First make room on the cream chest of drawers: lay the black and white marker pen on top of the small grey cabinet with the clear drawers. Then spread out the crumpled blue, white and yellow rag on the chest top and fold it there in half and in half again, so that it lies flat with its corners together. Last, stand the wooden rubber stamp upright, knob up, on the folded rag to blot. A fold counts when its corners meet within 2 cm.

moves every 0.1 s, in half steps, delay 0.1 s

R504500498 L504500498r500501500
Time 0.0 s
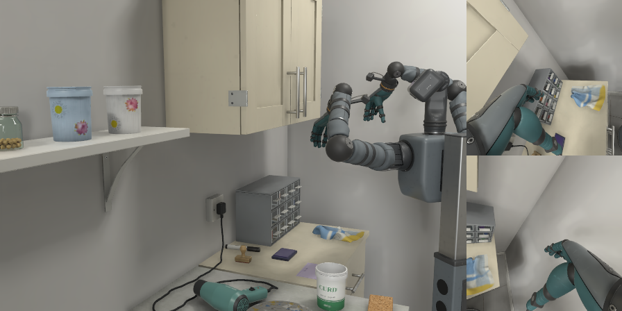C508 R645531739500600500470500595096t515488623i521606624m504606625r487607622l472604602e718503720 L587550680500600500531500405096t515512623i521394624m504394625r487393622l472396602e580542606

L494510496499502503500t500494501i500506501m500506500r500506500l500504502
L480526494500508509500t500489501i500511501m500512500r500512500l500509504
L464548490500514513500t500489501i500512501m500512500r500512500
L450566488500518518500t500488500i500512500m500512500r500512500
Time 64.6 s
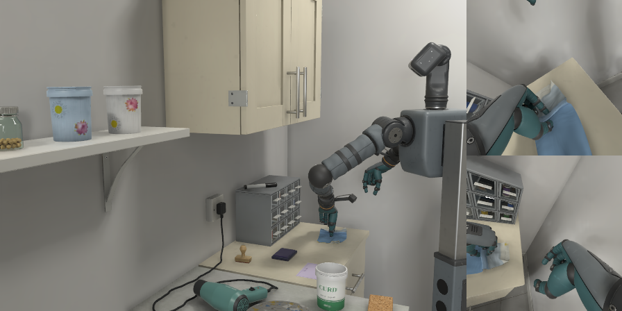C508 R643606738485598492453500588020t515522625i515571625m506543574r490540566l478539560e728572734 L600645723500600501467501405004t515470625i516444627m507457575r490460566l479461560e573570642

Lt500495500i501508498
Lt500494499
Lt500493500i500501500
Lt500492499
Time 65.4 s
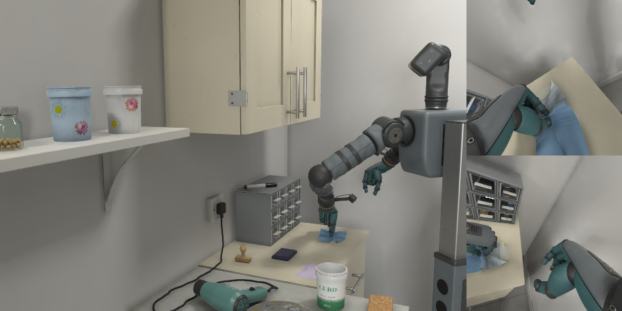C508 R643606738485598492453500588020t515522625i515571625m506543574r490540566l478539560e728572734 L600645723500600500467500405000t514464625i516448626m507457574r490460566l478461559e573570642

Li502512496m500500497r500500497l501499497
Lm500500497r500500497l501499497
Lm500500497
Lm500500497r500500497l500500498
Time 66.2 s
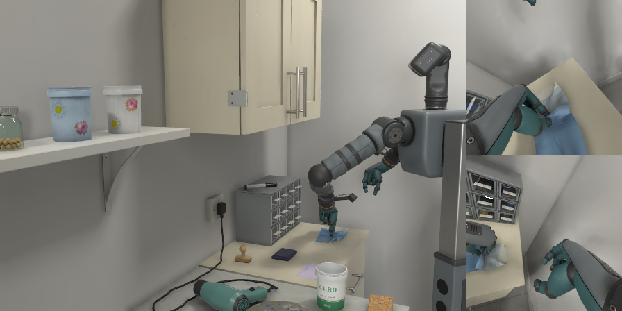C508 R643606738485598492453500588020t515522625i515571625m506543574r490540566l478539560e728572734 L600643723500600500467500405000t514465625i517450625m507456566r490459558l479460553e572570642

L509434518502500499500l500499499
L512428525504500498500m500499498r500499499l500499499
L516428537506500499500r500499499
L517430545510500497500m500499499
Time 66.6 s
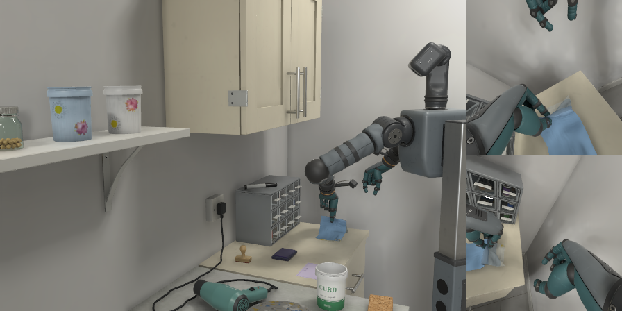C508 R643605738485598492453500588020t515522625i515571625m506543574r490540566l478539560e728572734 L602629727501600502467502405000t514465625i517450625m507456564r490458557l478459551e570566643

L520432550512500497500r499499499
L513456532517500494500
L500498496525500492500
L490528460529500491500
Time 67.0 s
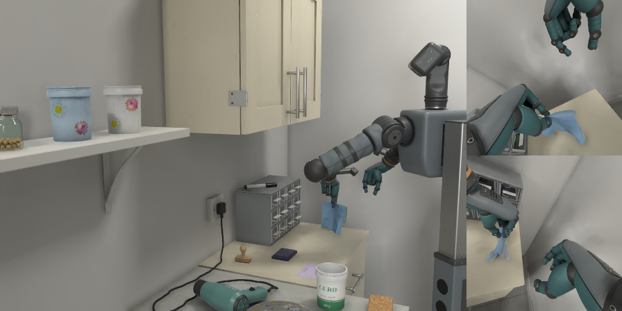C508 R643606739485598492453500588020t515522625i515571625m506543574r490540566l478539560e728572734 L605618736505599513468514406000t514465625i517450625m507455563r490458556l478458551e570566647

L485532445529500491500r500499500
L483532442527500491500
L486534443523500493500
L488536443520500495500
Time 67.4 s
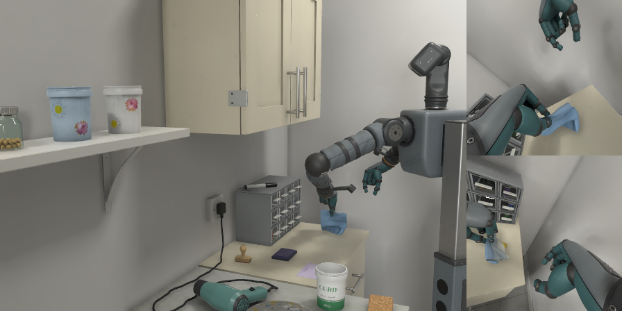C508 R643605738485598492453500588020t515522625i515571625m506543574r490540566l478539560e728572734 L601625726512594533469535411000t514465625i517450625m507455563r490457556l478458551e569559634

L487540446515500495500
L487542451512500497500
L491540458508500498500
L494538465505500497500
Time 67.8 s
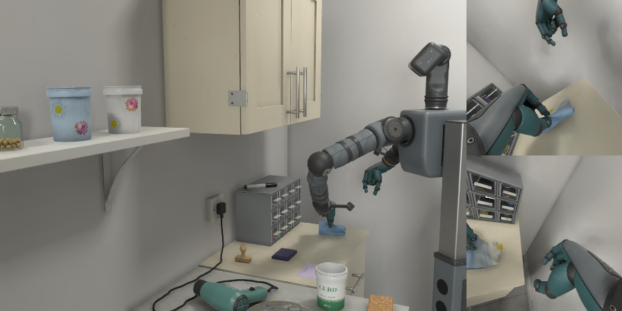C508 R643606738485598492453500588020t515522625i515571625m506543574r490540566l478539560e728572734 L597634715515589543471545416000t514465625i517450625m507455563r490457556l478458551e570558628

L494534469
L496530473
L495528476
L498522483
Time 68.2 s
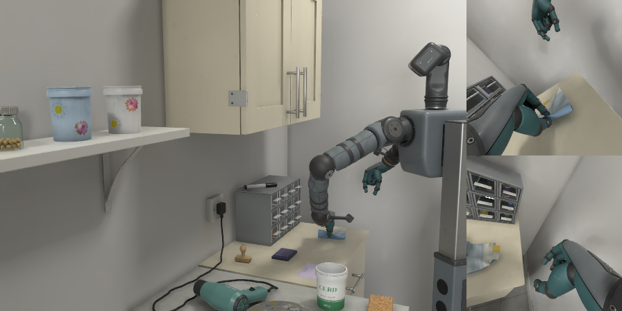C508 R643606738485598492453500588020t515522625i515571625m506543574r490540566l478539560e728572734 L595642709516588545471547417000t514465625i517450625m507455563r490457556l478458551e571560627

L501508493
hold
L502500499
hold
Rt500499500i500501500 Lt502490497i502508497m500500501
Lt502500499i500496500m500501505r500502504l501502502
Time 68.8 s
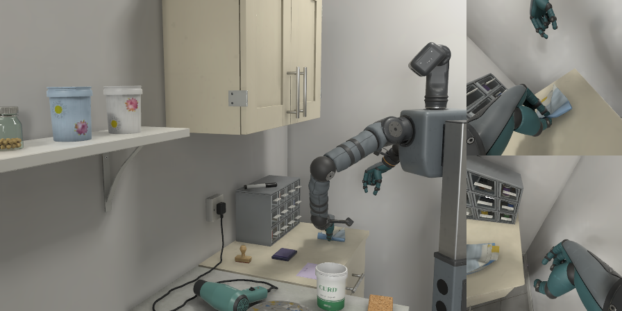C508 R643606738485598492453500588020t515522625i515571625m506543574r490540566l478539560e728572734 L595644708516588544471547417000t514465625i517450625m507455563r490457556l478458551e572561627

Lt501510500i498483501m500500506r501504506l500501504
Lt501515500i498481500m500502508r500502505l500502505
Lt500516500i498481499m500500507l500501504
Lt500516500i499490499r500500502l500500502
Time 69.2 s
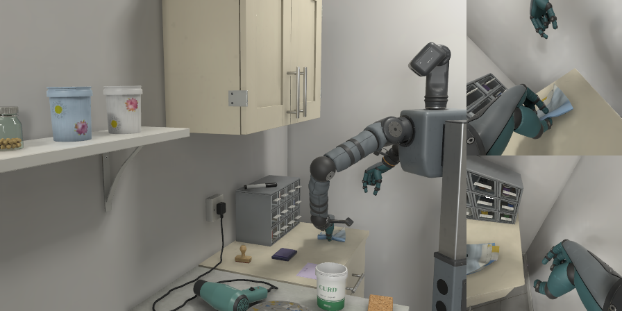C508 R643606738485598492453500588021t515521625i515572625m506543574r490540566l478539560e728572734 L595643708516588545471547417006t515468624i516437626m507456569r490460561l478460555e572562627

Lt500515501i500496500m500500502r500501503l501500502
Lt500514501
Lt499514501r500500502l501500502
Lt499514502l500500502
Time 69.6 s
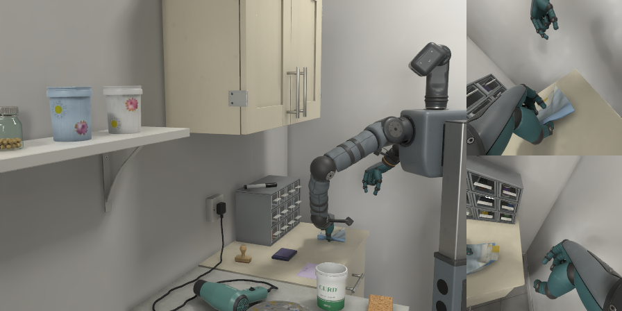C508 R643606738485598492453500588022t515521625i515572625m506543574r490540566l478539560e728572734 L595643708516588545471548417018t516475623i515427625m507457574r490461564l479461558e572561627

L502502490t499514502r500499501
L500500487t499514502
L498496487495500504500t499513502
L500492491489498510500t499512501
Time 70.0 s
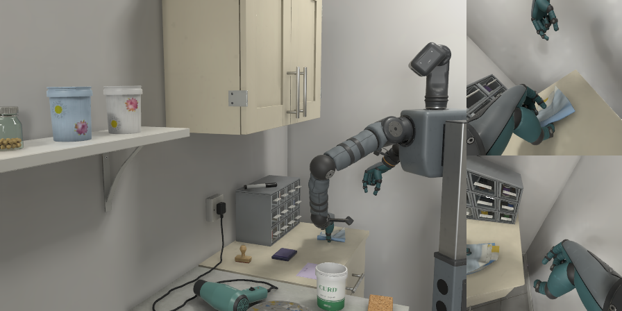C508 R643606738485598492453500588022t515521625i515572625m506543574r490540566l478539560e728572734 L595642707516588544471547417022t515480624i515427625m507457574r490460566l478461560e571560627

L500486496482498513500
L504478500475498517500t500505500
L510472502472500520500t501494500
L511470499470500521500t501490500e533526458
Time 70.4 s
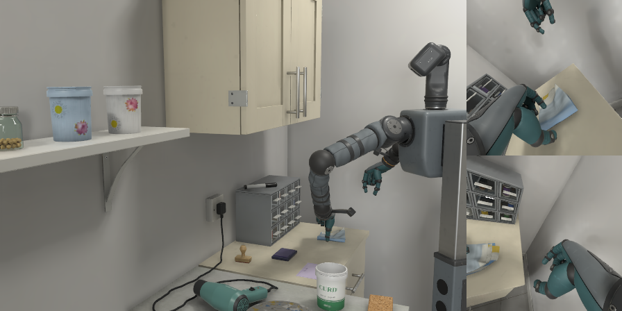C508 R643606738485599492453500588022t515521625i515572625m506543574r490540566l478539560e728572734 L594639707505595530468530410033t514490625i515427625m507457574r490460566l478461560e570556625

L505470497468498522500t501490500e531534472
L500470500468498522500e518534496
R497502499500498500500 L500472500470496521500e505528515
R490504498500496500500 L499470498470494521500e496522529
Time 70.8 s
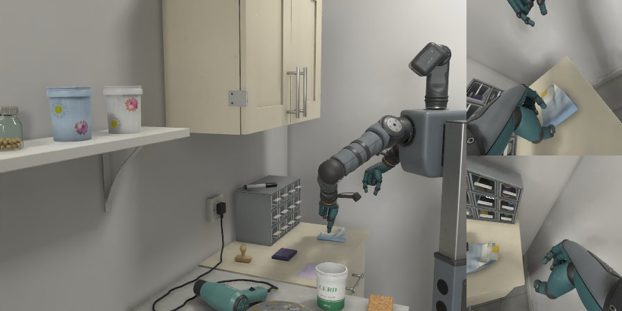C508 R643606738485598492453500588022t515521625i515572625m506543574r490540566l478539560e728572734 L594633706489599508466504406022t516480625i515428625m507457574r490460566l478461560e576562619

R473516495502486499500 L493470490475490517500
R446532490502474499500 L486472480483482510500
R430542487502466499500 L482474476491476504500
R424544485504462500500 L481476474495474503500
